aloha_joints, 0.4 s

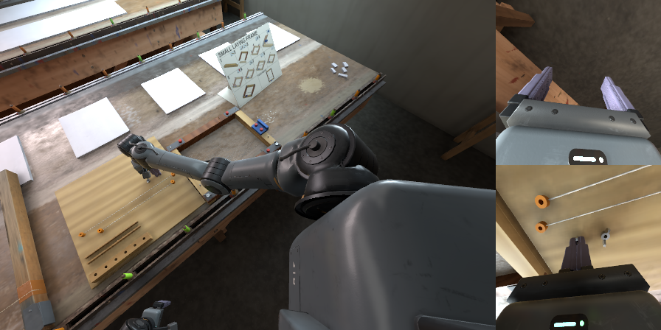R joints 41 9 10 47 12 -89 22, 625 -403 812, -1 0 -100, 73 68 0, 3. L joints 9 -2 -15 77 -8 -86 22, 463 128 694, 0 0 -100, 0 100 0, 94. Torso joints 448. Base. Head -83 60. Camera 168 -66 1564, 6 -49 -87, -99 -12 0
[0.149, -0.029, -0.256, 1.346, -0.132, -1.497, 0.389, 1.00, 0.713, 0.154, 0.182, 0.827, 0.205, -1.560, 0.381, 0.03, 0.448, 0.000, 0.000, 0.000, -1.451, 1.052]

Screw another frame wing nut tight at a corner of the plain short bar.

[0.149, -0.029, -0.257, 1.345, -0.132, -1.496, 0.390, 1.00, 0.713, 0.177, 0.200, 0.834, 0.112, -1.572, 0.271, 0.00, 0.448, 0.000, 0.000, 0.000, -1.451, 1.052]
